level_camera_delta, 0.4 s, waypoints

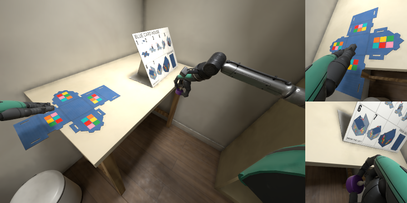R 166 329 452, 1 100 1, -39 0 92, 19, tips 17 23 107, 17 69 108, 6 45 62, -10 43 56, -22 42 51. L -330 306 177, -1 100 -8, 4 -8 -100, 28, tips 56 -104 75, 26 -140 101, 5 -154 101, -18 -145 98, -40 -122 86. Base. Camera 1229, 6 66 75, 100 -8 0

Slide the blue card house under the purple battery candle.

R430500477500485500485t501507498i501492497m500500500r500499500l501499501 L537568540500500500501t500500500i500497496m500499499r500500500l500500500 B500500500
